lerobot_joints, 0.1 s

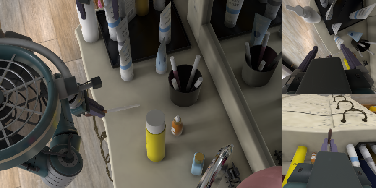R joints 58 33 -92 121 -149 86 96, 322 -77 55, 43 4 -90, 7 99 8, 9. L joints 92 25 -73 82 90 -106 128, 387 109 255, 2 -3 -100, 94 -33 2, 80. Torso joints 919. Camera 303 -716 1258, 11 48 -87, 96 -28 -3
{"right_j1.pos": 57.5, "right_j2.pos": 32.9, "right_j3.pos": -91.7, "right_j4.pos": 121.5, "right_j5.pos": -148.7, "right_j6.pos": 85.7, "right_j7.pos": 96.0, "right_grip.pos": 11, "left_j1.pos": 92.4, "left_j2.pos": 25.0, "left_j3.pos": -73.5, "left_j4.pos": 81.7, "left_j5.pos": 89.8, "left_j6.pos": -105.7, "left_j7.pos": 127.6, "left_grip.pos": 100, "t1.pos": 919.1}

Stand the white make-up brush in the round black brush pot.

{"right_j1.pos": 58.7, "right_j2.pos": 35.5, "right_j3.pos": -85.1, "right_j4.pos": 126.1, "right_j5.pos": -142.9, "right_j6.pos": 86.7, "right_j7.pos": 101.6, "right_grip.pos": 0, "left_j1.pos": 92.3, "left_j2.pos": 25.1, "left_j3.pos": -73.5, "left_j4.pos": 81.7, "left_j5.pos": 89.8, "left_j6.pos": -105.7, "left_j7.pos": 127.6, "left_grip.pos": 100, "t1.pos": 919.6}
